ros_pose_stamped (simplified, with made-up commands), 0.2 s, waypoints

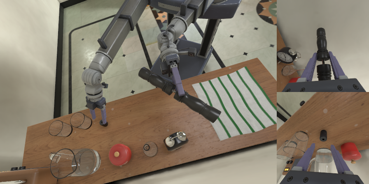R 933 -48 87, 53 7 -84, -14 99 0, 54. L 724 268 288, 78 63 0, 1 -1 100, 40. Camera 909 320 723, -27 -37 -89, -52 83 -20
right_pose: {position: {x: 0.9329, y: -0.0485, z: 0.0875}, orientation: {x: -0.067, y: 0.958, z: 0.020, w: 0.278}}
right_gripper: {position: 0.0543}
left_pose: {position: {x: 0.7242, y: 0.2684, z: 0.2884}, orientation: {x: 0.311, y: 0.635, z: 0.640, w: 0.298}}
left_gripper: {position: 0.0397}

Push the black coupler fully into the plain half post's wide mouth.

right_pose: {position: {x: 0.9329, y: -0.0485, z: 0.0735}, orientation: {x: -0.067, y: 0.963, z: 0.020, w: 0.262}}
left_pose: {position: {x: 0.7250, y: 0.2680, z: 0.2794}, orientation: {x: 0.311, y: 0.636, z: 0.640, w: 0.299}}
left_gripper: {position: 0.0300}
